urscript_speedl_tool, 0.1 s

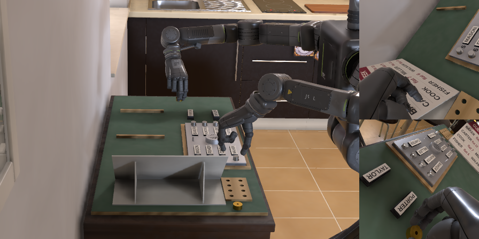R 20 733 2097, 0 100 1, 26 1 -96, 17, tips 15 30 125, 23 60 125, 6 62 126, -10 40 63, -21 39 57. L 161 659 1466, 0 100 0, 92 0 -39, 25, tips 15 -19 124, 15 -74 125, 6 -43 74, -10 -40 66, -22 -39 60. Base. Camera 804, 1 37 93, 100 -3 0

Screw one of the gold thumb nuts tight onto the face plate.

speedl(in_tool([-0.037, 0.263, -0.037, 0.00, 0.00, 0.00]), a=5) # right
rq_move(251) # right
set_thumb([0.000, 0.000, 0.000]) # right
set_index([0.000, 0.000, 0.000]) # right
set_middle([0.000, 0.000, 0.000]) # right
set_ring([0.000, 0.000, 0.000]) # right
set_little([-0.005, -0.010, -0.008]) # right
speedl(in_tool([-0.001, 0.004, -0.001, 0.00, 0.00, 0.00]), a=5) # left
rq_move(189) # left
set_thumb([0.000, 0.000, 0.000]) # left
set_index([0.000, 0.000, 0.000]) # left
set_middle([0.000, 0.000, 0.000]) # left
set_ring([0.000, 0.000, 0.000]) # left
set_little([0.000, 0.000, 0.000]) # left
set_base([0.000, 0.000, 0.00])
